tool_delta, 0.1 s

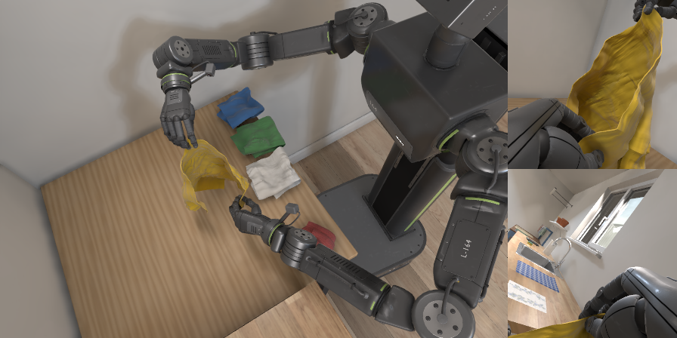R -189 622 418, 15 80 -58, 2 -59 -81, 0, tips 11 43 100, 18 46 105, 2 46 105, -10 40 102, -24 41 92. L -97 808 362, -20 45 87, 98 17 13, 0, tips 13 -39 101, 17 -48 104, 3 -47 104, -10 -45 103, -24 -47 92. Base. Camera 1802, -8 87 48, 100 9 0

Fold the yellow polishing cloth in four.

R498499500500499502501t506523484i498480489m502489494r500500500 L500497499499499501500t501491496i500509497m500503499r500500500l500500500 B500500500
